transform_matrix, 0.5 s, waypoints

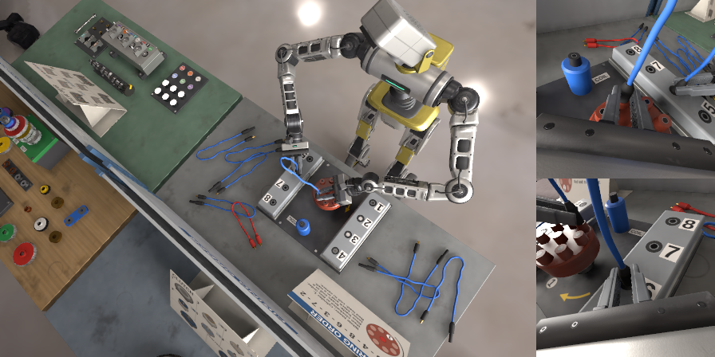R 504 -159 90, 66 60 -46, 68 -74 1, 16. L 542 -10 131, 61 -65 -46, -73 -68 -1, 16. Base. Camera 878 301 1539, -17 -34 -92, -64 75 -16
right matrix: 0.335 0.676 0.657 0.504 0.316 -0.737 0.598 -0.159 0.888 0.008 -0.460 0.090; gripper: 0.016
left matrix: 0.304 -0.734 0.607 0.542 -0.341 -0.679 -0.651 -0.010 0.890 -0.009 -0.457 0.131; gripper: 0.016
base: 0.000 0.000 0.000

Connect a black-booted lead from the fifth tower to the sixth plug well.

right matrix: 0.360 0.677 0.642 0.504 0.327 -0.736 0.593 -0.158 0.874 -0.004 -0.486 0.086; gripper: 0.000
left matrix: 0.331 -0.733 0.595 0.543 -0.357 -0.681 -0.640 -0.010 0.874 0.000 -0.487 0.128; gripper: 0.000
